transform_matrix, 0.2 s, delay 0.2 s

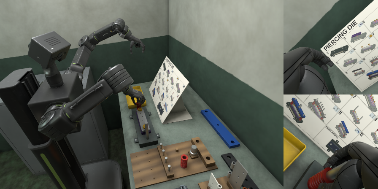R 441 94 79, 1 2 -100, 100 0 1, 25, tips 12 19 105, 21 55 106, 6 57 105, -8 35 48, -18 35 43. L 500 329 334, 0 0 -100, -100 0 0, 65, tips 13 0 104, 20 -78 105, 5 -78 105, -8 -34 56, -18 -33 50. Base. Camera 357 -743 680, 11 83 -54, 98 -19 -9
right matrix: -0.004 1.000 0.008 0.441 1.000 0.004 0.019 0.094 0.019 0.008 -1.000 0.079; gripper: 0.025; thumb: 0.012 0.019 0.105; index: 0.021 0.055 0.106; middle: 0.006 0.057 0.105; ring: -0.008 0.035 0.048; little: -0.018 0.035 0.043
left matrix: -0.003 -1.000 -0.002 0.500 -1.000 0.003 -0.001 0.329 0.001 0.002 -1.000 0.334; gripper: 0.065; thumb: 0.013 0.000 0.104; index: 0.020 -0.078 0.105; middle: 0.005 -0.078 0.105; ring: -0.008 -0.034 0.056; little: -0.018 -0.033 0.050
base: 0.000 0.000 0.000

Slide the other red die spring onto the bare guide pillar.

right matrix: -0.004 1.000 0.008 0.443 1.000 0.004 0.019 0.091 0.019 0.008 -1.000 0.101; gripper: 0.042; thumb: 0.012 0.012 0.105; index: 0.021 0.067 0.105; middle: 0.006 0.066 0.105; ring: -0.008 0.034 0.053; little: -0.018 0.034 0.046
left matrix: -0.003 -1.000 -0.002 0.500 -1.000 0.003 -0.002 0.329 0.002 0.002 -1.000 0.334; index: 0.020 -0.079 0.105; ring: -0.009 -0.034 0.055; little: -0.017 -0.033 0.049
